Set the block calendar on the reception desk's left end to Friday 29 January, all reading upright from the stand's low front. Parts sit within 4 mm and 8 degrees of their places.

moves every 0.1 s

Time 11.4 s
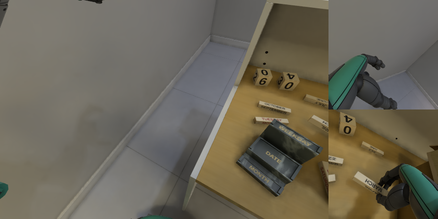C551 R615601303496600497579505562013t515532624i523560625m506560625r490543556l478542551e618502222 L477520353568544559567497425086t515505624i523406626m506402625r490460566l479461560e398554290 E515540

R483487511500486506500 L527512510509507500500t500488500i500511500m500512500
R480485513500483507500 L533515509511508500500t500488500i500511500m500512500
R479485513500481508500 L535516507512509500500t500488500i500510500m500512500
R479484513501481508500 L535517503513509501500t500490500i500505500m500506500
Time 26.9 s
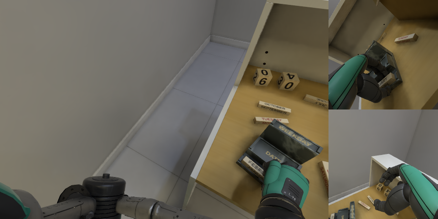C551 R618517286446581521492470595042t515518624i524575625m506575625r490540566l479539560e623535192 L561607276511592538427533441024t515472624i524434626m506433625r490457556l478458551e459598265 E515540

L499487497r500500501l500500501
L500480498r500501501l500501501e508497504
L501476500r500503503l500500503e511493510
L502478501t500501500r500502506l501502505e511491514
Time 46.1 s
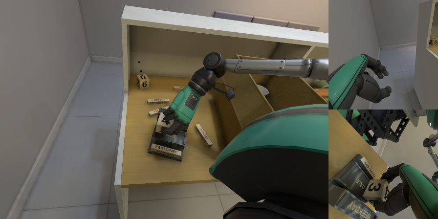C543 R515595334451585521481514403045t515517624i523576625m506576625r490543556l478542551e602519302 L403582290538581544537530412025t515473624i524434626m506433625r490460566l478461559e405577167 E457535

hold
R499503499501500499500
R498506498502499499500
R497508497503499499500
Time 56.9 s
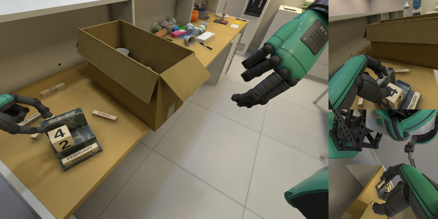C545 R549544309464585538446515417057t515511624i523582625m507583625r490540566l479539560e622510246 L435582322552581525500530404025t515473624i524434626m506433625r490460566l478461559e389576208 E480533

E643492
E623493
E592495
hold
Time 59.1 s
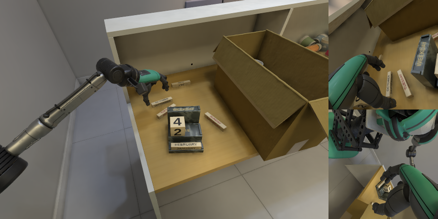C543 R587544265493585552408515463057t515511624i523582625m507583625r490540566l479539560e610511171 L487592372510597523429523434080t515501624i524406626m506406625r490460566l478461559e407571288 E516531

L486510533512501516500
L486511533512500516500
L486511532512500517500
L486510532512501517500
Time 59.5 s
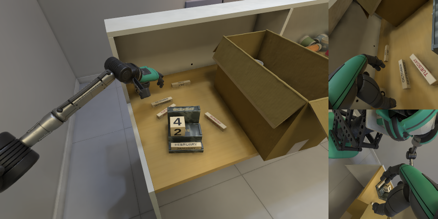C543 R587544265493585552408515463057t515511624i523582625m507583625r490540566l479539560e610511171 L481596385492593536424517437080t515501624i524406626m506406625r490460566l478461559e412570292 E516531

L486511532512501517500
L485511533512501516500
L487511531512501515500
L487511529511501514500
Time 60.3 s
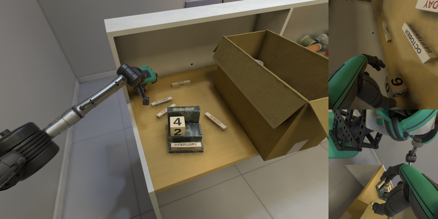C543 R587544265493585551408515463057t515511624i523582625m507583625r490540566l479539560e610511171 L471602407461571559419504442080t515501624i524406626m506406625r490460566l478461559e421569297 E516531

hold
hold
L497504504
L494509507
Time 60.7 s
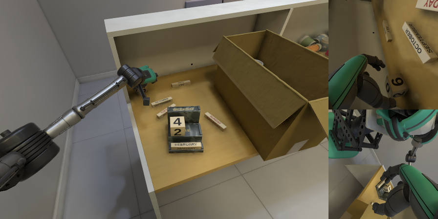C543 R587544265493585552408515463057t515511624i523582625m507583625r490540566l479539560e610511171 L471603408461571559419504442080t515501624i524406626m506406625r490460566l478461559e421569297 E516531

L491514511
L490516513500501500500
L490514512
L493511508
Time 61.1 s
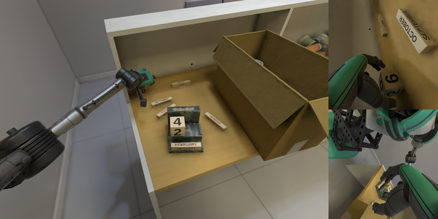C543 R587544265493585551408515463057t515511624i523582625m507583625r490540566l479539560e610511171 L467609412461571559419504442080t515501624i524406626m506406625r490460566l478461559e424569298 E516531

L497505504
hold
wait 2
L499500500
Lt500494500i500504500m500505500
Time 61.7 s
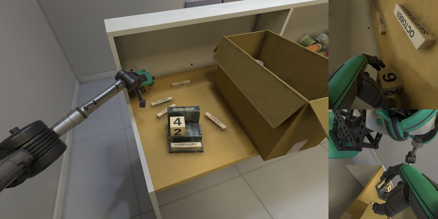C543 R587544265493585552408515463057t515511624i523582625m507583625r490540566l479539560e610511171 L466610414462571559419504442080t515501624i524406626m506406625r490460566l478461559e424569298 E516531

hold
Lt500494500m500505500
Lt500495500i500504500m500505500
Lt500495500m500505500
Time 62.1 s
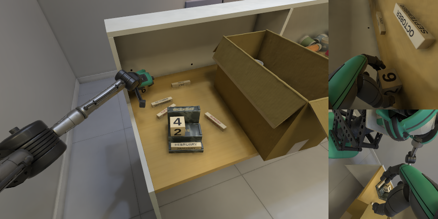C543 R587544265493585552408515463057t515511624i523582625m507583625r490540566l479539560e610511171 L466610414462571559419504442069t515495624i524410626m506411625r490460566l478461559e424569298 E516531

Lt500495500i500504500m500505500
Lt500495500i500504500m500505500
Lt500495500i500504500m500505500
Lt500496500i500504500m500505500
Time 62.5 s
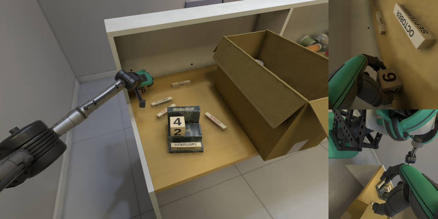C543 R587544265493585551408515463057t515511624i523582625m507583625r490540566l479539560e610511171 L466610414462571559419504442056t515488624i524416626m506419625r490460566l478461559e424569298 E516531

Lt500496500i500504500m500505500
Lt500496500i500505500m500505500
Lt500496500i500505500m500501500
Lt500501500i500505500
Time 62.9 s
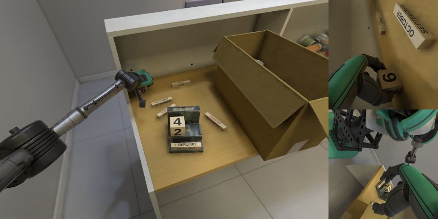C543 R587544265493585551408515463057t515511624i523582625m507583625r490540566l479539560e610511171 L466610414462571559419504442048t515485624i524422626m506422626r490460566l478461559e424569298 E516531

Li500506500m500499500
Lt500495499i500502499m500504499
Lt501485498i499504499m500507498r500499498l501499498
Lt502478496i499507498m500510497r500500497
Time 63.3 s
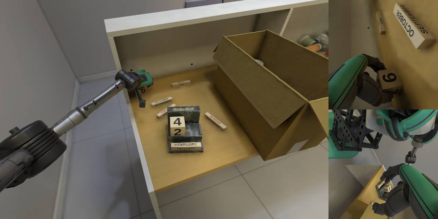C543 R587544265493585551408515463057t515511624i523582625m507583625r490540566l479539560e610511171 L466610414462571559419504442046t515484624i524423625m506423625r490460565l479461558e424569298 E516531

Lt501479497i499509499l501500497
L501497500i499510499m500511498r500500497l501500498
L501493499r500500497l500500498
L503486497t501480496l500500498
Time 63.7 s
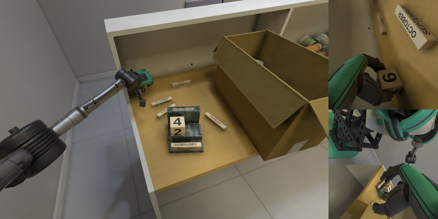C543 R587544265493585551408515463057t515511624i523582625m507583625r490540566l479539560e610511171 L466609413462571559419504442045t515484624i524424626m507424626r490460561l479460555e424569298 E516531

L505480492r500500497l500500498
L508478489
L508482489r500499497l500499498
L506488493
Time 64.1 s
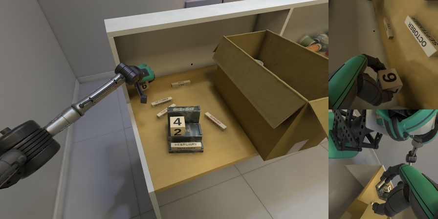C543 R587544265493585552408515463057t515511624i523582625m507583625r490540566l479539560e610511171 L469601410462571559419504442045t515484624i524424626m507424626r490460558l478460553e421568298 E516531

hold
Lr500499499l500499498
hold
hold
R496500505500502502500t500498500i500503500m500502500 L506496498500499498500r500499499
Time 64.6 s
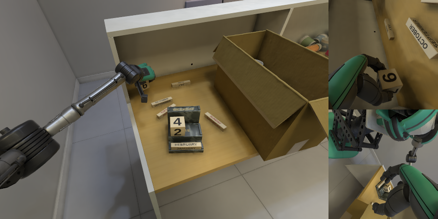C543 R587544265493585551408515463057t515511624i523582625m507583625r490540566l479539560e610511171 L470601409462571559419504442045t515484624i524424626m507424626r490459557l478459551e421568297 E516531

R491502513499505504500t500492500i500509500m500508500 L513493495500497497500
R484503524498508507500t500489500i500511500m500511500e517515521 L523488490502495494500
R479504532497511509500e522524529 L531484486503493491500
R477503536496513510500e523528535 L533482482505492488500
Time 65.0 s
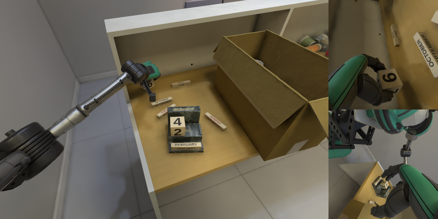C543 R583545272491586550405508470075t515502624i523592626m507592625r490540566l479539560e616516179 L476598407463572559422510438045t515484624i524424626m507424626r490458556l478459551e423570297 E516531

R478503536494515511500e521532539 L531483479507492487500
R479501535493515511500 L525485478508493487500
R481501533492514511500 L522487477509494487500
R484500532491514511500 L518489478509495487500e497516487
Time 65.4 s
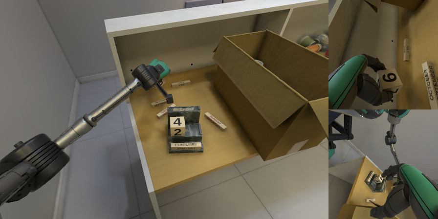C543 R574547285489589544401492489080t515499624i523594625m507594625r490540566l479539560e624533197 L488591398470573562432529433045t515484624i524424626m507424626r490458556l478459551e425577293 E516531

R486500532491514510500 L515491478510496487500
R485499531490514509500 L512492478510497487500
R485499530490514509500 L510492478510497486500
R487499529489514509500 L509492478510497486500
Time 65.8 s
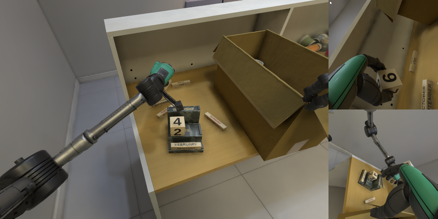C543 R567547299483593532403478513080t515499624i523594625m507594625r490540566l479539560e623547215 L494587389482568571445553435045t515484624i524424626m507424626r490458556l478459551e424584287 E516531

R489500529489514509500 L509493479510498486500
R489500530488513508500 L508495479510498487500
R489500530488513508500 L507494480510499486500
R489500530488513507500 L507495480509499486500
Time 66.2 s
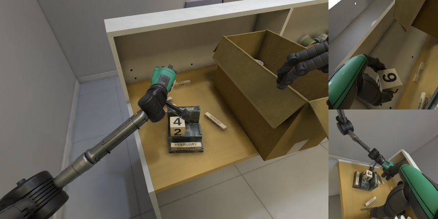C543 R562547310477596519410472534080t515499624i523594625m507594625r490540566l479539560e620550228 L498584381492561579459570442045t515484624i524424626m507424626r490458556l478459551e424591278 E516531

R490500529488513507500 L507494480509499486500
R490499529488513507500 L508494480509499486500
R490500529488513507500 L508495481510500486500
R490500530487513507500 L508495482509500486500
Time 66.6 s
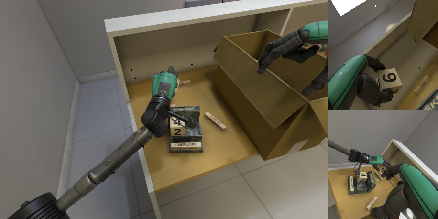C543 R557547322470595506421472555080t515499624i523594625m507594625r490540566l479539560e615551239 L501581373503551586475584452045t515484624i524424626m507424626r490458556l478459551e427598268 E516531

R490500531487513506500 L509495482509500485500e510511480
R490500531487513506500 L510494482509500485500
R490501531487513506500 L510495483509500485500
R490501532487513506500 L510494484509500485500
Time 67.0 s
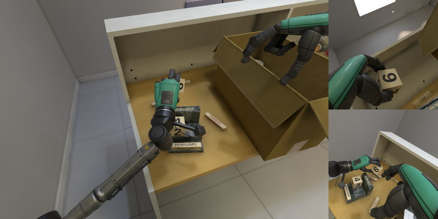C543 R553547332464593495433477570080t515499624i523594625m507594625r490540566l479539560e609549250 L504579367511540591491592461045t515484624i524424626m507424626r490458556l478459551e432602261 E516531

R489501533487513505500 L512493484509500485500
R488501534487513505500 L513493484509501486500
R488503535487513505500e479486525 L515492484510501486500
R487503537487513505500 L516491485510500486500
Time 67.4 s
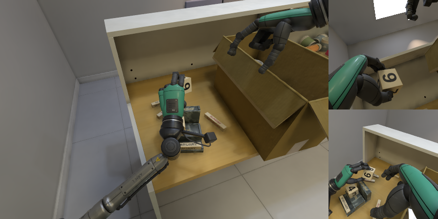C543 R548548345455588485447488584080t515499624i523594625m507594625r490540566l479539560e601545261 L509576361518526595510596472045t515484624i524424626m507424626r490458556l478459551e435604258 E516531

R486504537487514504500 L519490486510500485500
R485505536487513504500 L521490487509500485500e517498511
R485508532489511504500 L523489488510501486500e518495517
R485512521492508503500 L525488488510500487500e523494517
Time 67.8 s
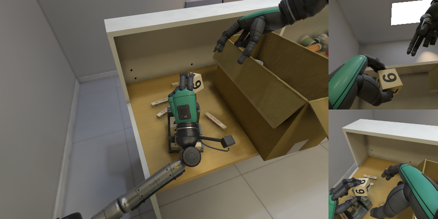C543 R540550361446581476465504593080t515499624i523594625m507594625r490540566l479539560e588538271 L518571355522506597532594487045t515484624i524424626m507424626r490458556l478459551e442603262 E516531

R486515508496506501500 L526488490509499488500
R489514498 L523490492507499491500
R494511495500501500500 L516493495505500494500
R497506496 L507496497
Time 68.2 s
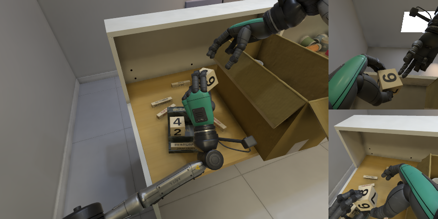C543 R536555362444580476470507595080t515499624i523594625m507594625r490540566l479539560e587541271 L526567352521494598543590496045t515484624i524424626m507424626r490458556l478459551e452601266 E516531

hold
L500499500500500500500t502479496m499511497r499499500
hold
hold
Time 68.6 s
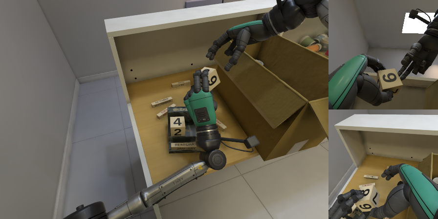C543 R535556361444579476469507595080t515499624i523594625m507594625r490540566l479539560e587542271 L528566351521492597545589497045t515484624i524424626m506424625r490457556l478459551e453601266 E516531

hold
R496503498t500504500i500497500m500497500
R493506496499499500500t500506500i500495500m500495500
R489511494498497500500t500506500m500495500
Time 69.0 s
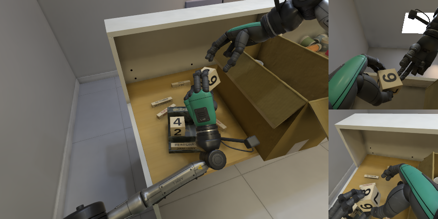C543 R534557361444579475469508595074t515502624i523591625m507592625r490540566l479539560e587543271 L528566351521492597545589497045t515484624i524424626m506424625r489457556l478459551e453601266 E516531

R487513493498496500500t500506500i500495500m500495500
R487515491t500506500i500495500m500495500
R489514490t500505500i500495500m500495500
R493511491t500505500i500495500m500495500
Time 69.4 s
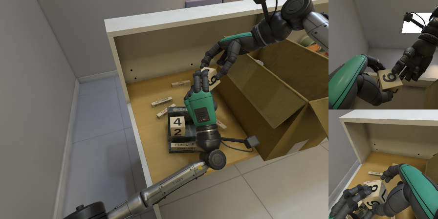C543 R530562358445579472466509594062t515509624i523586625m507586625r490540566l479539560e588547270 L528566351521492597545589497045t515484624i524424626m506424625r489457556l478459551e453601266 E516531

R495509493t500505500i500495500m500495500
Rt500504500i500495500m500495500
Rt500504500i500495500m500495500
Rt500504500i500495500m500495500
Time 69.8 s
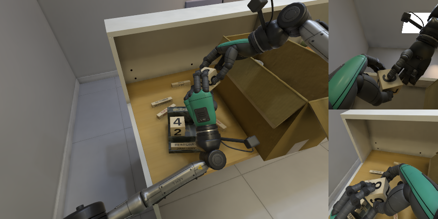C543 R528565356445579472466509594050t515514624i523580625m507580625r490540566l479539560e589549269 L528566351521492597545589497045t515484624i524424626m506424625r489457556l478459551e453601266 E516531

Rt500504500i501500500m499500500
Rt500506500i500497500m500497500l500500499
Rt501514498i499493499m500494498r500500497l500500497
Rt501520496i499489498m500490497l501500497
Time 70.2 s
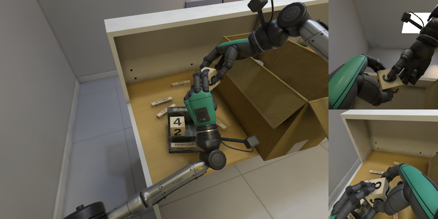C543 R528565356445579472466509594047t515516624i523578625m507578625r490540564l479539558e589549269 L528566351521492597545589497045t515484624i524424626m506424625r489457556l478459551e453601266 E516531

Rr500500497
Rt501520496i499488498m499489498r500500497l501501497
hold
Ri499489499r500500497l500500498
Rm500490498r500500497l500500498 Lt500489499i500505500m500505499
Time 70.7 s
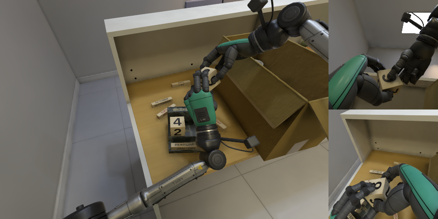C543 R528565356445579472466509594046t515517624i523578625m506578625r490540560l479540555e589549269 L528566351521492597545589497045t515484624i524424626m506424625r489457556l478459551e453601266 E516531

Lt499500500i500501500m500501500
Lt500501500i500499500m500499500
Rr500501498l500501498 Lt500501500i500498500m500498500
Lt500501500i500497500m500497500
Lt500502500i500497500m500497500
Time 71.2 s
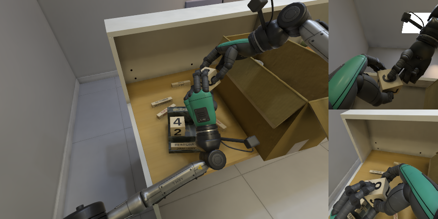C543 R528565356445579472466509594046t515517624i523578625m506578625r490541557l479540552e589549269 L528566351521492597545589497050t515487625i524421626m506421626r489457556l478459551e453601266 E516531

Rr499501499l500501499 Lt500508500i500492500m500492500r500502503l500500502
Lt500512500i500488500m500488500r501503504l500501503
Li500489500m500489500r500502506l501502506
Rr500502499 Lr500501505l501501503
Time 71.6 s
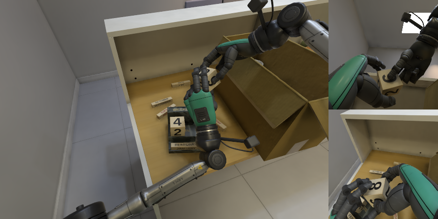C543 R528565356445579472466509594046t515516624i523578625m506578625r490542556l478541551e589549269 L528566351521492597545589497074t515498625i524409626m506409626r490460562l478460555e453601266 E516531

hold
Lr500500502l500500502
L499500499r500500502
Lr500500502
L499500498l500500502
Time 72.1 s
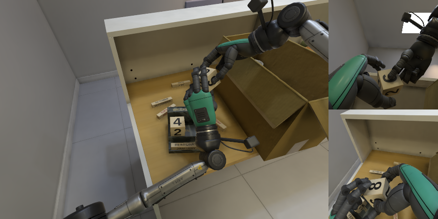C543 R528565356445579472466509594046t515516624i523578625m506578625r490543556l478541551e589549269 L528566351521492597545589497076t515499625i524408626m506408626r490460565l478461558e452601266 E516531

L499499497r500500501
L498500491l501500501
L496500482
R499500499501500499500 L492501474
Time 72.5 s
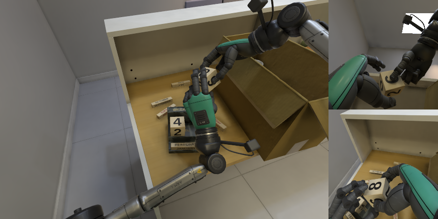C543 R528565356445579472466509594046t515516624i523578625m506578625r490543556l478541551e589549269 L527566348521492597545589497076t515499625i524408626m506408626r490460566l479461559e451602264 E516531

R498501497502501497500 L487501470498502502500
R496503495504502493500 L480502475495504505500
R494505493507503489500 L475503487492506508500
R492506491509504486500 L471504498491507510500
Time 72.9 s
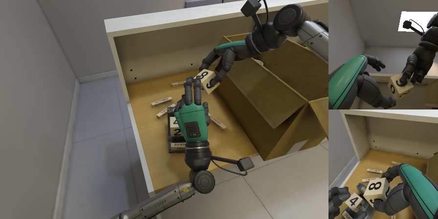C543 R527567354451585478469507595046t515516624i523578625m506578625r490543556l478541551e591549267 L520568339526500596539592489076t515499625i524408626m506408626r490460566l479461559e439604257 E516531

R493508490509505485500 L469504504490508512500
R492508489510505484500e512493493 L469504507489509512500
R492509489510505484500 L469504508488510512500
R492509489510505484500 L469504507488509512500
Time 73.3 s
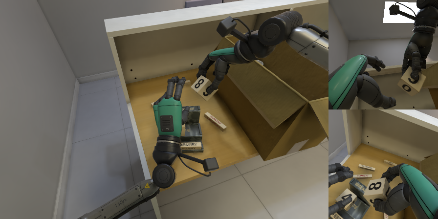C543 R525571351470595493476499597046t515516624i523578625m506578625r490543556l478541551e596547264 L508570341536520591521593471076t515499625i524408626m506408626r490460566l479461559e420601253 E516531

R492509490509505484500 L469503507488509513500
R491509490510505484500 L469503508488509513500
R491510489510505484500 L470503508488509512500e450463510
R491510489510504484500 L470504508488509512500e449453514
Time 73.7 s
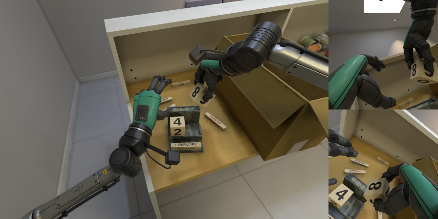C543 R523574348489599507482491598046t515516624i523578625m506578625r490543556l478541551e597546264 L497573343542539582502590457076t515499625i524408626m506408626r490460566l479461559e401590254 E516531

R491510489509505484500 L470503508488509512500e450444516
R491511490509505484500 L470504508488510513500
R491512490509505484500 L470504509488509513500
R492511490510505484500 L470504509488509513500
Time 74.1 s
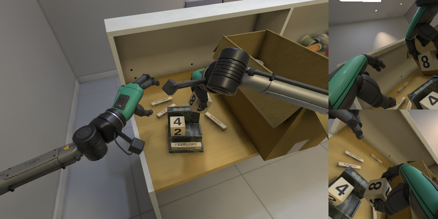C543 R521579344511597521485481597046t515516624i523577625m506578625r490543556l478541551e593545267 L486575346544558569480581444076t515499625i524408626m506408626r490460566l479461559e383566259 E516531

R492511490510505484500 L470504509488509512500
R492511490510505484500e481497512 L471503508488509512500
R492512490509505484500 L472503509488509513500e497411510
R492513491509505485500 L472504509488510513500
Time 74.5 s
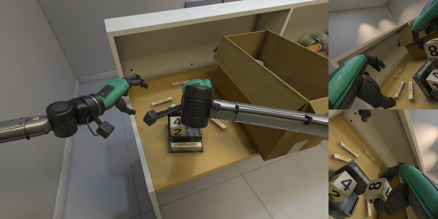C543 R518583340536587534487469594046t515516624i523577625m506577625r490543556l478541551e586545271 L473578349539577550458563435076t515499625i524408626m506408626r490460566l479461559e376533263 E516531

R494517492507504488500 L470504509488509513500
R496521494505502492500 L470505508488509513500
R498524497502501495500 L473504508488509513500
R500522499 L478503507490508510500
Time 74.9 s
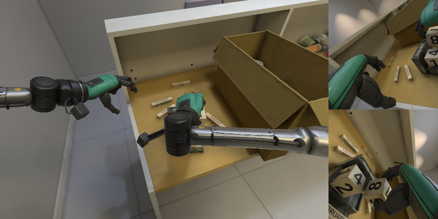C543 R517590338547579539486463592046t515516624i523577625m506577625r490543556l478541551e580549274 L462581352531589534442546433076t515499625i524408626m506408626r490460566l479461559e381511265 E516531

R500517500 L484502505493505508500
R500510500 L490501503496503505500
hold
L499500500
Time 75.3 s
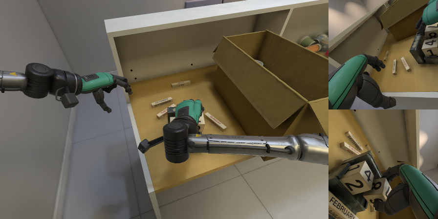C543 R517596338548579539486464592046t515516624i523577625m506577625r490543556l478541551e579551273 L456582353524594524433534434076t515499625i524408626m506408626r490460566l479461559e385504267 E516531

hold
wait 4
R501499499
hold
hold
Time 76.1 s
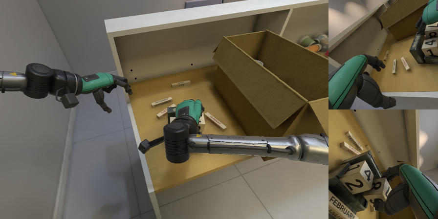C543 R517596338548579539486464592046t515516624i523577625m506577625r490543556l478541551e580551273 L456582353524594524433534434076t515499625i524408626m506408626r490460566l479461559e385504267 E516531

R500499500
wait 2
R499501500
R497503500501501500500
R495505501
R494506501
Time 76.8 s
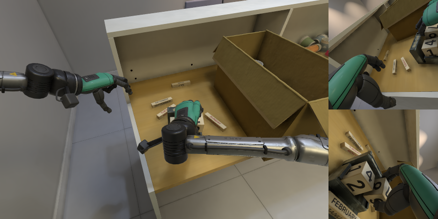C543 R516597339548578539487463592046t515516624i523577625m506577625r490543556l478541551e578552274 L456582353524594524433534434076t515499625i524408626m506408626r490460566l479461559e385504267 E516531

R495506501
R497505500
R498504500500500501500e498499502
R499505500
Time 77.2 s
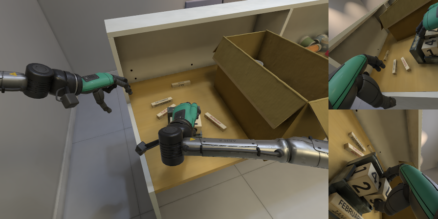C543 R515599339548579539487463592046t515516624i523577625m506577625r490543556l478541551e577553274 L456582353524594524433534434076t515499625i524408626m506408626r490460566l479461559e385504267 E516531

R500504500
R500504499
hold
R500501498
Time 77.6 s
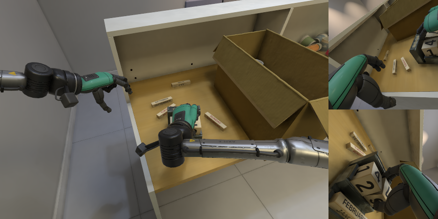C543 R515601339548579539487463592046t515516624i523577625m506577625r490543556l478541551e576553274 L456582353524594524433534434076t515499625i524408626m506408626r490460566l479461559e385504267 E516531

R500501499498500500500
R500502501496500500500
hold
hold
